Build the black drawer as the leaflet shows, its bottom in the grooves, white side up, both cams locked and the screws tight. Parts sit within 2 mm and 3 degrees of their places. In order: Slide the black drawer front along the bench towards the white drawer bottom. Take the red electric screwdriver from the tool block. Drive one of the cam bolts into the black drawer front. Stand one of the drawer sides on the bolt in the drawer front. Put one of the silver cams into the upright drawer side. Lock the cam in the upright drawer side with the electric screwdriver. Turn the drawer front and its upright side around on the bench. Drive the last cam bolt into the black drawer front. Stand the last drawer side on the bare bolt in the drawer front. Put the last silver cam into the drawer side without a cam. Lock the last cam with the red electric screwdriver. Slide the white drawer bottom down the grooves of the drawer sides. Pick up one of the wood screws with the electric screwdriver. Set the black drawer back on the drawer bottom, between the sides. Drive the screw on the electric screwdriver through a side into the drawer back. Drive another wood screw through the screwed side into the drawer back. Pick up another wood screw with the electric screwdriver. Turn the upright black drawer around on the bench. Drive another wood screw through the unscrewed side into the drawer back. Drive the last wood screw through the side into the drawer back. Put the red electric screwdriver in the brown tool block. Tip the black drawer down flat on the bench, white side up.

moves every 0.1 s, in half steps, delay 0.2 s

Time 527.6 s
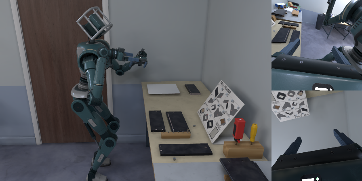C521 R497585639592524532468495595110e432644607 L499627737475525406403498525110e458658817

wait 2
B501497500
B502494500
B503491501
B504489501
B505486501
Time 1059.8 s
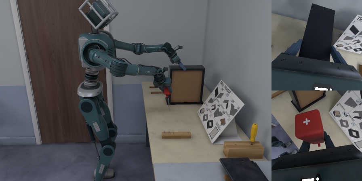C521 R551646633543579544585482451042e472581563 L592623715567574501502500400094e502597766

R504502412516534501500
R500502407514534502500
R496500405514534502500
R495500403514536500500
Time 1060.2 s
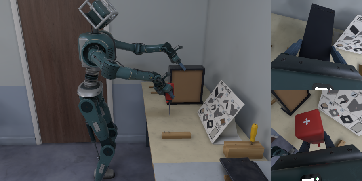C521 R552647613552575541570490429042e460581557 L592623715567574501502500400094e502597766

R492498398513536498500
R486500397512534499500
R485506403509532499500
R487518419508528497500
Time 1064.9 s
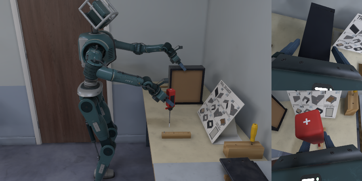C521 R548642580567570527536501407042e442579553 L592623715566575501501500400109e502597766

hold
R498474501 L484482502
R498450501 L470462499
R497436500 L467440501
R497444500 L476436500
R500462500 L487456499
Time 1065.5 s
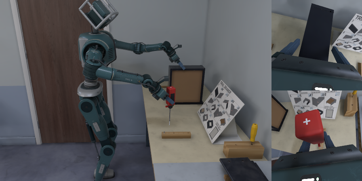C521 R548635581567570526536501407042e439577552 L588618715566575501501500400109e502595769

hold
hold
hold
hold
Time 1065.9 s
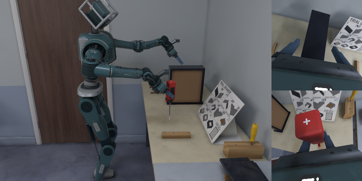C521 R548629581567570526536501407042e439577552 L585611715566575501501500400109e502592769

hold
R500500500
hold
L498500501
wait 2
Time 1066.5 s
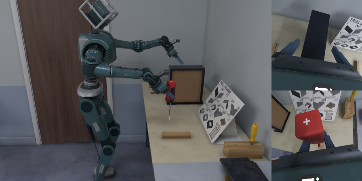C521 R548629580567570526536501407042e439577552 L585611715566575501501500400109e502592769

R500498500
B501500496
B503500484
B505501468
B508501452
B510502440
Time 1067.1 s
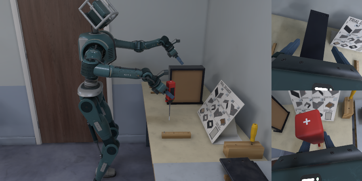C521 R546629577568570524533501406042e434577552 L587611710566575499498500400109e507592766

B512502433
B512502430
B512501433
B510501442
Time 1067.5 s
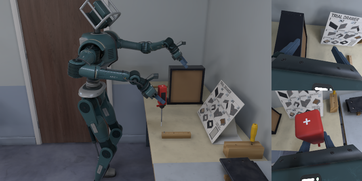C521 R528629556571569512515501401042e413577552 L593611680565575487480500402109e525592748

B508501454
B505501469
B502501486
hold
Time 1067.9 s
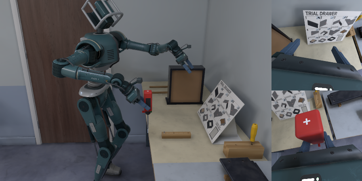C521 R510629541572569500499501400042e397577555 L593611653562575477465501406109e536592733

hold
hold
hold
hold
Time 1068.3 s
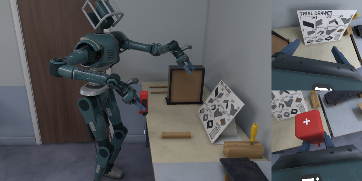C521 R508629540572570499498501400042e397577555 L593611651562575476463500407109e536592733

hold
hold
hold
L501492512504514499500
L502486523510528498500
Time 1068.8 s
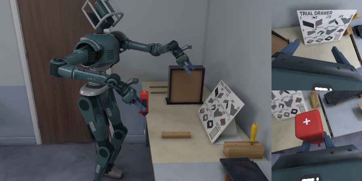C521 R508629540572570500498501400042e397577555 L593611651562575476463500407109e536592733

L501482529512536496500
L501486529513536498500
L502486528513536498500
L502488528513534498500
